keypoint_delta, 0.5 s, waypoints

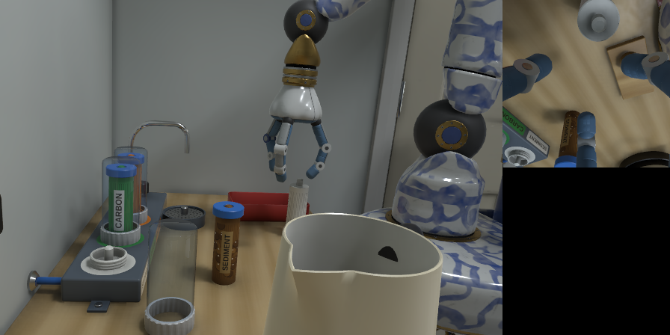R 81 164 724, -1 100 0, 60 0 -80, 64, tips 0 -40 146, 34 20 146, -34 20 146. Camera 307, 2 22 97, 100 -8 0

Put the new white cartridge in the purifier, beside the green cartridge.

R526503539499500505504501498t500500500i500500500m501500500
